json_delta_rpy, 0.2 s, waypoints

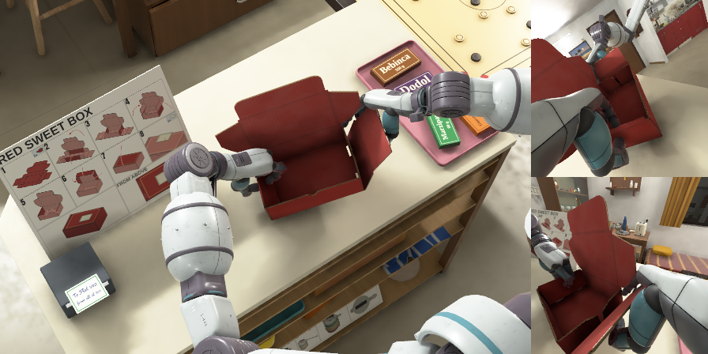R 670 -87 123, -4 45 -89, 99 11 1, 35, tips 24 31 133, 20 117 155, 9 54 92. L 727 147 45, -2 -29 -96, 12 95 -29, 8, tips 24 -36 134, 28 -70 132, 9 -58 77. Base. Camera -32 662 1627, 42 -29 -86, -55 -84 1

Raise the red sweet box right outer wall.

{"right": {"position": {"x": 6.1, "y": 19.4, "z": -6.7}, "rotation": {"roll": -1.4, "pitch": 0.1, "yaw": 0.1}, "grip": 0.06, "thumb": {"thumb_x": 1.0, "thumb_y": 16.0, "thumb_z": -5.6}, "index": {"index_x": 2.6, "index_y": -30.3, "index_z": 0.4}, "middle": {"middle_x": 0.0, "middle_y": -1.0, "middle_z": -3.9}}, "left": {"position": {"x": 0.8, "y": -1.5, "z": -6.2}, "rotation": {"roll": -0.7, "pitch": 0.9, "yaw": 0.4}, "grip": 0.00, "thumb": {"thumb_x": 2.3, "thumb_y": -17.5, "thumb_z": -8.5}, "index": {"index_x": 0.9, "index_y": 6.0, "index_z": -3.1}, "middle": {"middle_x": 0.0, "middle_y": 1.9, "middle_z": 1.3}}}
